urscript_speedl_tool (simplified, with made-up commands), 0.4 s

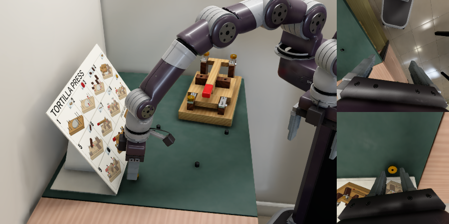R -107 708 760, -16 99 -1, 5 0 -100, 38. L 343 545 676, 0 100 0, 73 0 -68, 94. Base. Camera 1602, 0 56 83, 100 1 0

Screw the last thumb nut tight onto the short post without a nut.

right: speedl(in_tool([0.007, 0.001, 0.040, 0.00, 0.01, 0.00]), a=5)
right: rq_move(151)
left: speedl(in_tool([0.000, 0.000, 0.000, 0.00, 0.00, 0.00]), a=5)
left: rq_move(0)
set_base([0.000, 0.000, 0.000])
